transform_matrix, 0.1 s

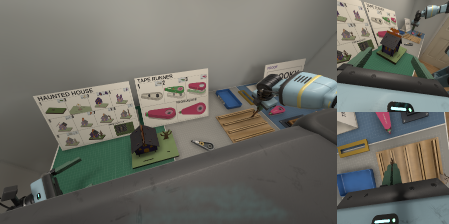R 401 -666 105, 3 -43 -90, -100 0 -3, 3. L 286 238 160, 45 -88 -14, -89 -46 -1, 109. Base. Camera 97 -22 623, 62 -18 -76, -28 -96 0
right matrix: -0.016 -1.000 0.025 0.401 -0.905 0.004 -0.426 -0.666 0.426 -0.030 -0.904 0.105; gripper: 0.003
left matrix: 0.053 -0.890 0.453 0.286 -0.127 -0.456 -0.881 0.238 0.990 -0.011 -0.138 0.160; gripper: 0.109
base: 0.000 0.000 0.000

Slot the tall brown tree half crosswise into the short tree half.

right matrix: -0.016 -1.000 0.026 0.401 -0.905 0.004 -0.426 -0.666 0.426 -0.030 -0.904 0.111; gripper: 0.000
left matrix: 0.053 -0.890 0.453 0.286 -0.127 -0.456 -0.881 0.238 0.990 -0.011 -0.138 0.161
